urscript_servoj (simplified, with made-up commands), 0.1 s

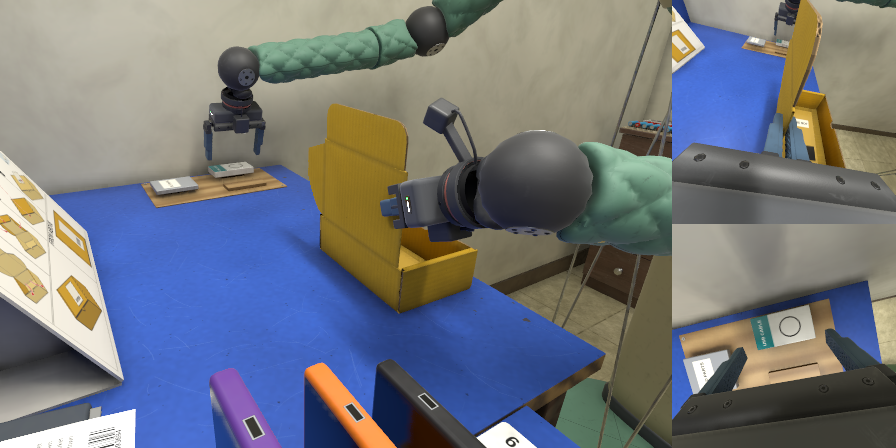R joints 35 40 -38 68 30 -84 93, 851 -570 872, 7 -34 -94, -98 -20 0, 110. L joints 11 11 -14 93 73 -74 109, 727 34 944, 14 -90 -42, -99 -15 -1, 6. Torso joints 945. Base. Camera 980 497 1145, -32 -86 -40, -94 34 3
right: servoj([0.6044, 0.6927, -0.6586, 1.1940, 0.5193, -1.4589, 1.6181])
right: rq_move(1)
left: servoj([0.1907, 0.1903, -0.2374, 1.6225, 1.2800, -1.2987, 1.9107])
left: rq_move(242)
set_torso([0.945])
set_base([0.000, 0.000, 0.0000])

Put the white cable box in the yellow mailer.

right: servoj([0.6058, 0.6899, -0.6586, 1.1763, 0.5186, -1.4458, 1.6100])
left: servoj([0.1905, 0.1906, -0.2379, 1.6239, 1.2769, -1.2979, 1.9143])
left: rq_move(255)
set_base([0.000, 0.000, -0.0005])
